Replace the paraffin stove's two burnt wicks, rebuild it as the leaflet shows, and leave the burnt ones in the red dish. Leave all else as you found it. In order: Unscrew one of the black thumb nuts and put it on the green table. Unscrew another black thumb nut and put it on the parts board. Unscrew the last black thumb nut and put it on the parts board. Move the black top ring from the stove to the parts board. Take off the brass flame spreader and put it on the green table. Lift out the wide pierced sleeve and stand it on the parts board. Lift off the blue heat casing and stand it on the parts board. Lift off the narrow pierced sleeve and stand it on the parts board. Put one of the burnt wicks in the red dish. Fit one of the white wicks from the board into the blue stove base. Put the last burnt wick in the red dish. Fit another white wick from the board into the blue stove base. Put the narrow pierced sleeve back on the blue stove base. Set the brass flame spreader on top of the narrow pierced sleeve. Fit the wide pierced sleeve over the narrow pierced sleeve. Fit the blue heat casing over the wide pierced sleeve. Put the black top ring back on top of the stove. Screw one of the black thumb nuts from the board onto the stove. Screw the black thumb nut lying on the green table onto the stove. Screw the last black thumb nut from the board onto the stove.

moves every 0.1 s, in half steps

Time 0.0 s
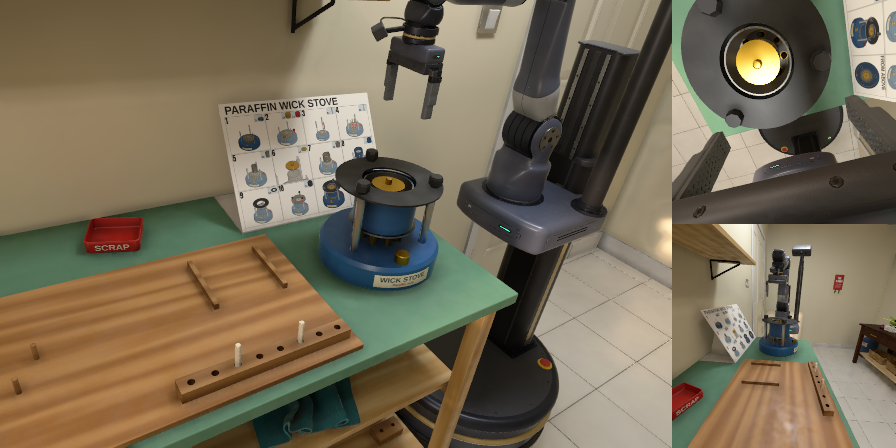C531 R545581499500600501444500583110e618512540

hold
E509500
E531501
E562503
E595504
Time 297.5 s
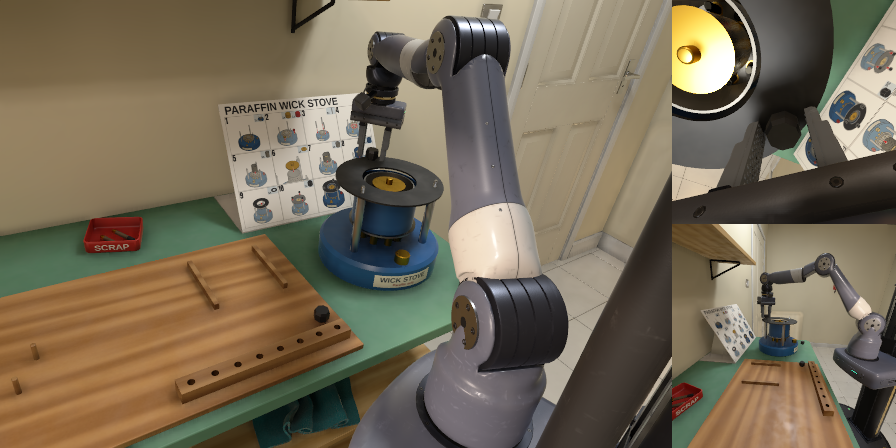C531 R532615509500600500403500524035e551537429

hold
hold
hold
hold
R499500497500500500492
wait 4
R499500497500546500500
R499500497500592500500
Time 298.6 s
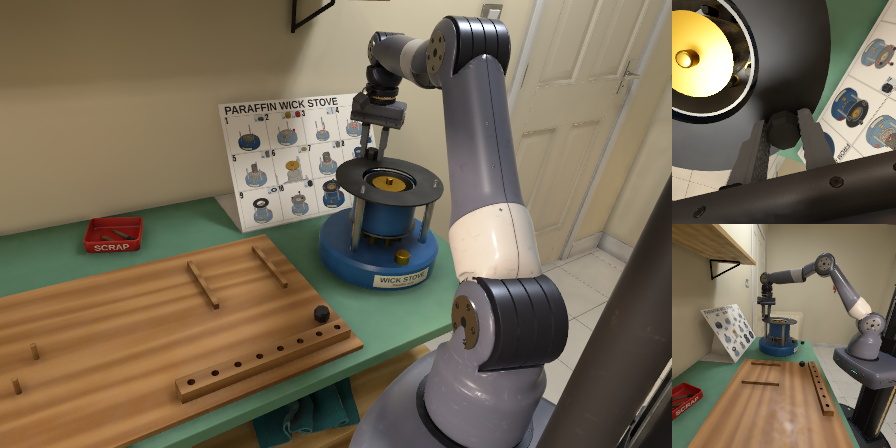C531 R532615509500600500407500537028e551537429

R499500497500608500500
R499500497500608500500
R499500497500608500500
R499500497500610500500
R499500497499610502500
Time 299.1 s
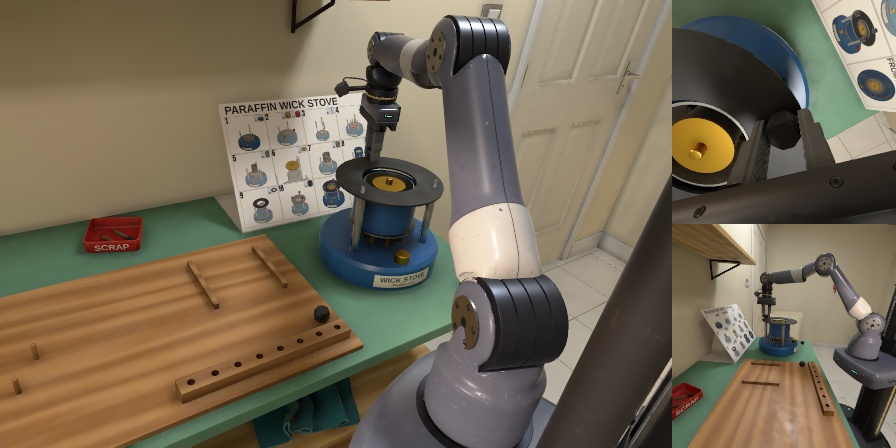C531 R532615509500600500483500599028e551537429

R499500497499608502500
R499500497500608500500
R499500497500608500500
R499500497499606502500
R499502497499608502500
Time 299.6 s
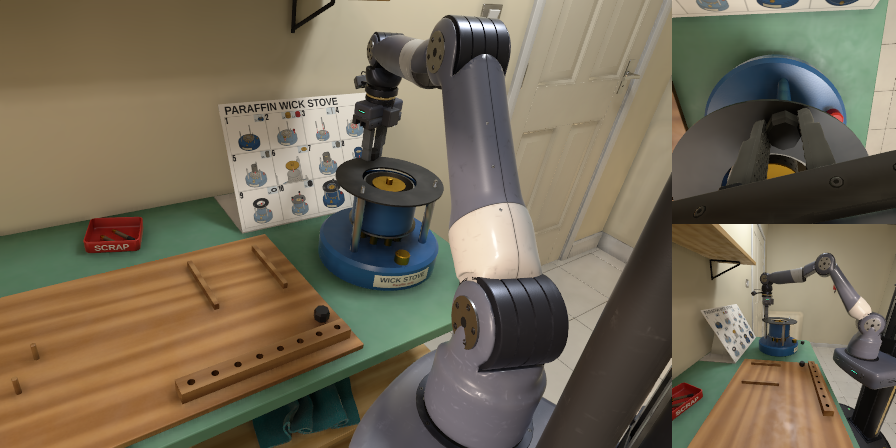C531 R532615510500600500575499566028e551537429

R499502497499608502500
R499502497499608502500
R499502497499608502500
R499502497499606502500
R499502497501606503500
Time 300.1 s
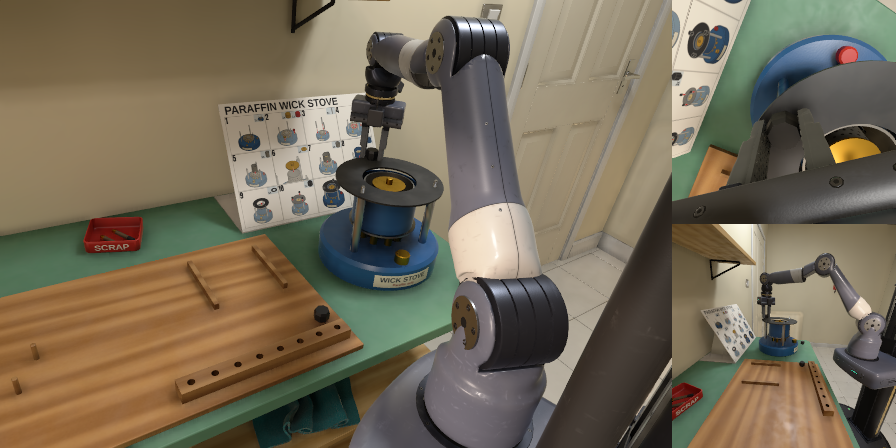C531 R532615510501600500595499469028e550537429

R499502497501606503500
R499502497501608503500
R499502497501608503500
R499502497501608503500
R499502497501608503500
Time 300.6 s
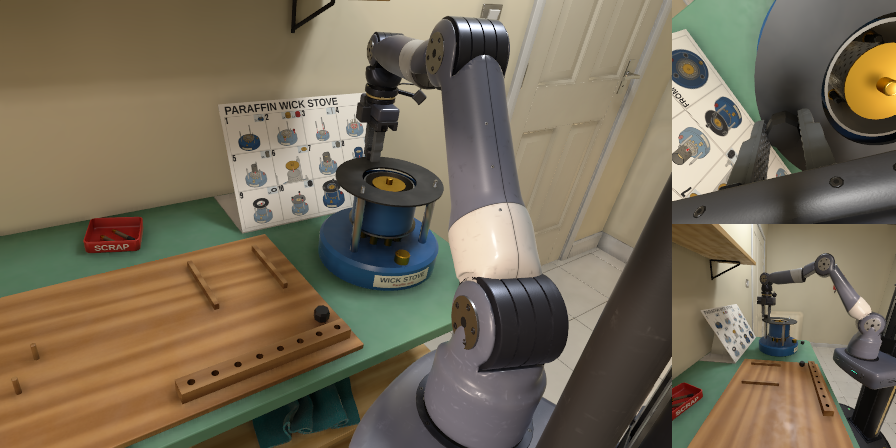C531 R532615509500600500523499403028e551537429

R499502497502606501500
R499502497500608500500
R499502497500608500500
R499502497500604500500
R499502497500580500500
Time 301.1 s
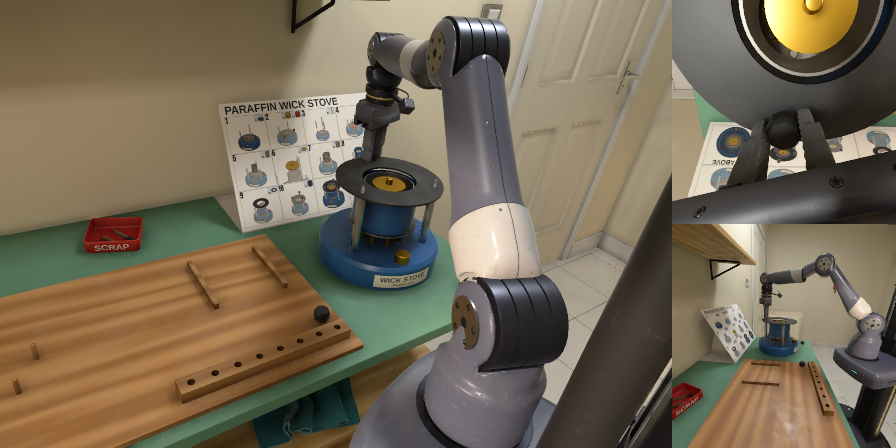C531 R532615509500600500430500428028e551537429

R499502497500554500512
R499502497500528500500
hold
hold
hold
hold
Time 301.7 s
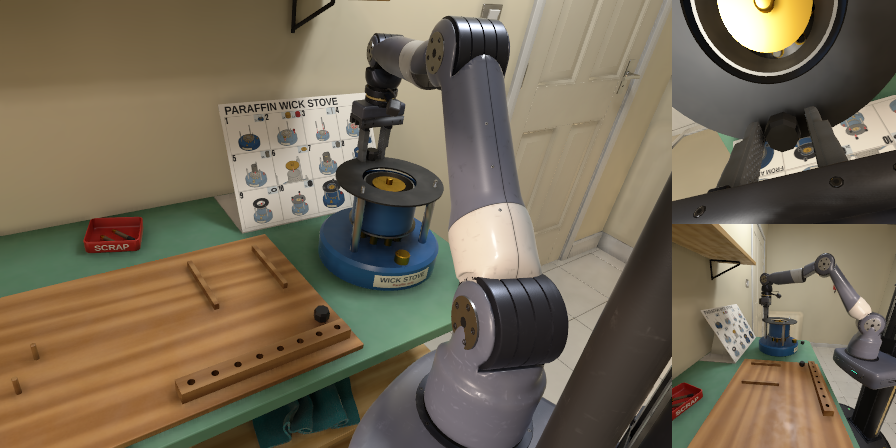C531 R532615509500600500414500448040e551537429

hold
R501496498500454500500
R501496498502408501500
R500496500502394501500
R501498498500394500500
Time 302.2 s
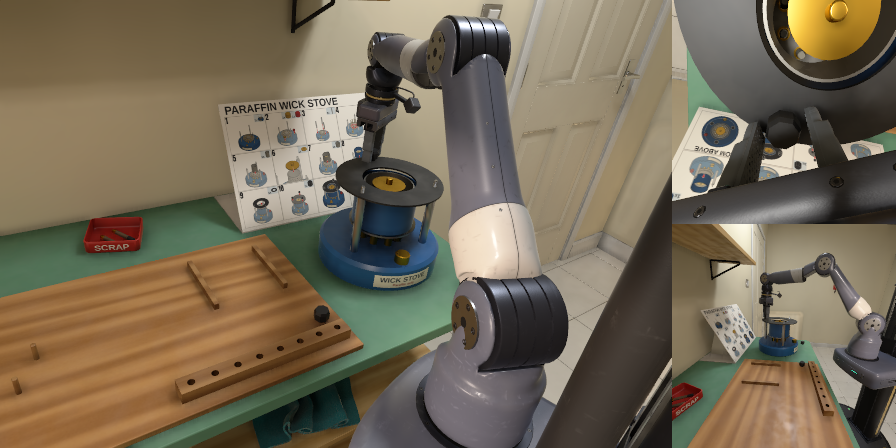C531 R532615509500600500463500407040e551537429

R501500498500394500500
R501498498500394500500
R501498498501392498500
R501500498501394498500
R501498498500392500500
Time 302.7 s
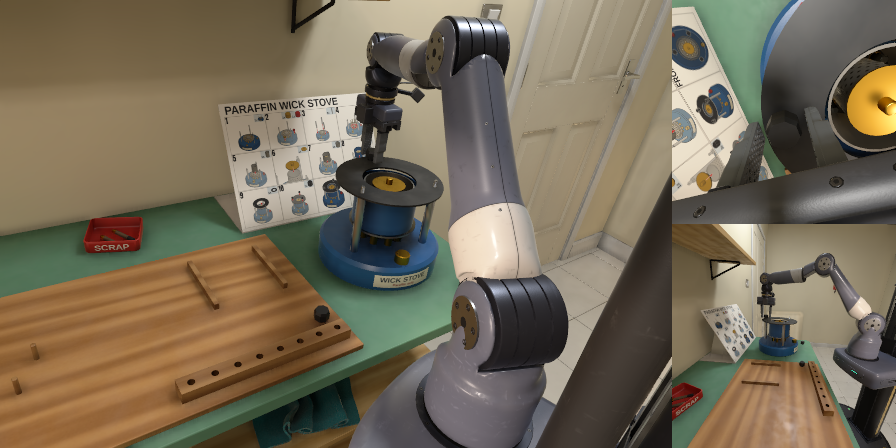C531 R532615509500600500560500420040e551537429

R501498498500392500500
R501498498500394500500
R499498497500392500500
R501500498500392500500
R501500498500394500500
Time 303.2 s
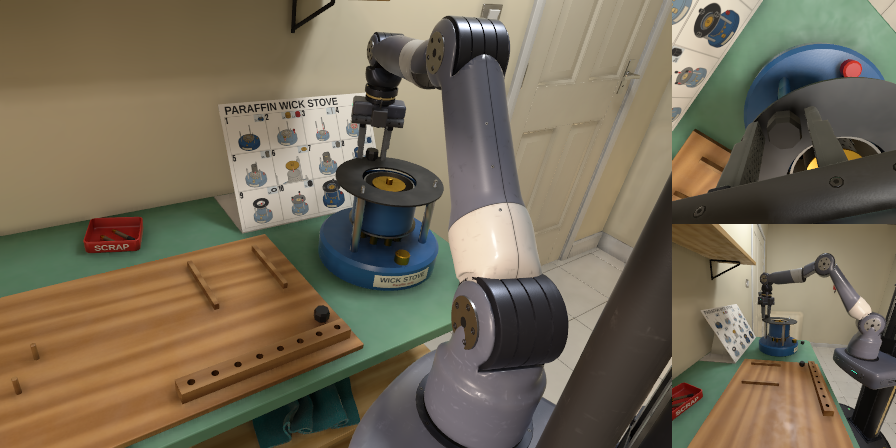C531 R532615509500600500599500510040e551537429

R501498498500394500500
R501498498500392500500
R501498498500392500500
R501500498500392500500
R501498498502392501500
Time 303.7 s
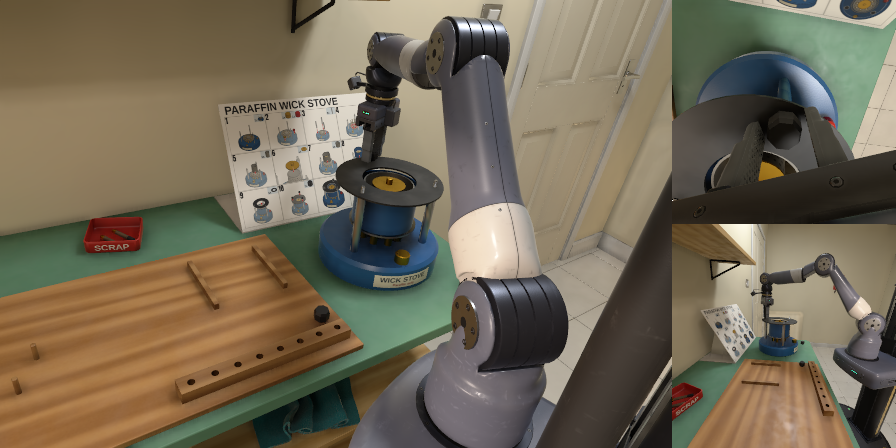C531 R532615509500600500543500590040e551537429

R501498498502392501500
R499498497501394498500
R499500497501394498500
R501498498500392500500
R503498499500392500500
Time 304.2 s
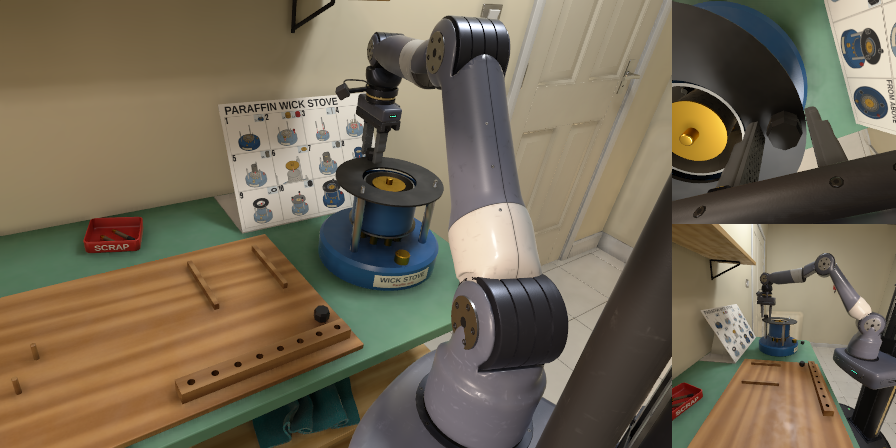C531 R532615509500600500446500584040e551537429

R500500500500392500500
R499500497502396501500
R499498497502420501500
R501496498500446500500
R501498498500474500500
